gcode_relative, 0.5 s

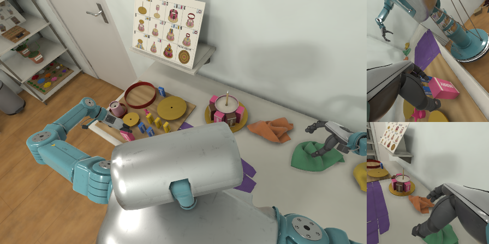R 421 -318 295, -7 42 -91, 99 17 0, 81, tips 15 -2 124, 21 95 126, 4 95 125. L 382 498 109, 25 -3 -97, 9 100 -1, 40, tips 15 -10 124, 15 -84 125, 6 -44 74. Base. Camera -28 -77 990, 50 27 -83, 32 -94 -12

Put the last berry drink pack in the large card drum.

T1 G91 G1 X0.0 Y0.0 Z0.0 A0.0 B0.0 C0.0 S81.9
T2 G91 G1 X0.1 Y0.1 Z-11.8 A0.2 B-0.1 C0.0 S39.8
